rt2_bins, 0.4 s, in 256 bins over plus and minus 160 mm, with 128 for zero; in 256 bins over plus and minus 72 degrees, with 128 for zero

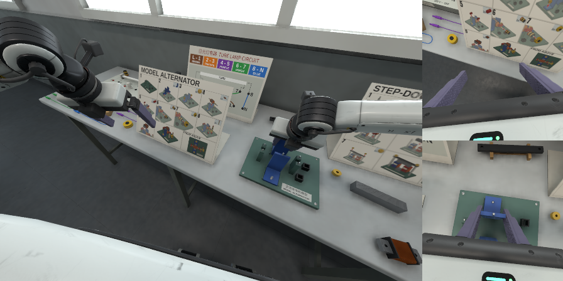R 535 -176 89, 47 -13 -87, -26 -97 0, 50. L 429 342 192, 41 7 -91, 18 -98 0, 128. Base. Head 12 48. Camera 147 17 494, 65 14 -75, 21 -98 0

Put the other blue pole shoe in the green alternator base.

0 128 128 121 128 128 128 196 128 128 128 128 128 128 0 128 128 128 128 128
